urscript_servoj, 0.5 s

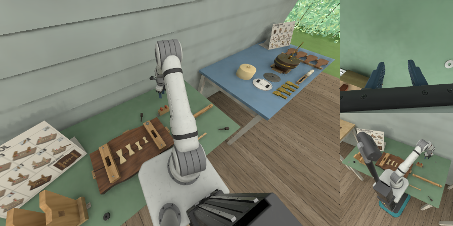R joints 14 50 89 0 40 -54, 644 -145 73, 1 0 -100, 63 -77 0, 45. Torso joints 535. Base. Camera -11 116 777, 52 -27 -81, -46 -89 0
servoj([0.2446, 0.8749, 1.5604, 0.0075, 0.7014, -0.9360])
rq_move(150)
set_torso([0.535])
set_base([0.000, 0.000, 0.0000])

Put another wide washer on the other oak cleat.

servoj([0.3884, 1.0919, 1.1605, 0.0031, 0.8796, -1.0529])
